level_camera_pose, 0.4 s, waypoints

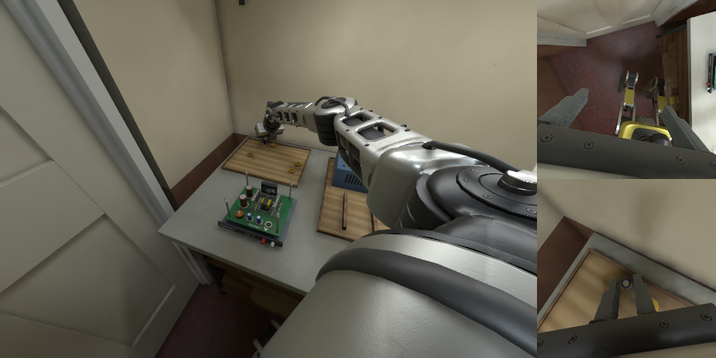R -15 413 735, -20 81 55, 94 0 35, 21. L -305 83 -34, 0 100 0, 74 0 67, 110. Base. Head -42 42. Camera 449, 0 67 75, 100 0 0
R496603434480581555594500535021 L424521241500600500574500567110 B500500500 E500500

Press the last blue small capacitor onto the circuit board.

R496603434480581555594500535000
